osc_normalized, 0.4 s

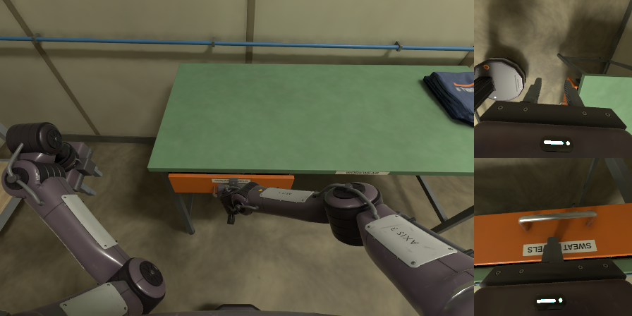R 602 12 739, 70 0 -71, 0 100 0, 0. L 466 393 975, 14 0 -99, 99 -1 14, 45. Base. Head 0 52. Camera 130 1 1518, 61 0 -79, 0 -100 0

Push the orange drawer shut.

[0.057, -0.002, 0.002, 0.000, 0.000, 0.000, 0.99, 0.000, 0.000, 0.000, 0.000, 0.000, 0.000, 0.18, 0.000, 0.000, 0.000, 0.000, 0.000]
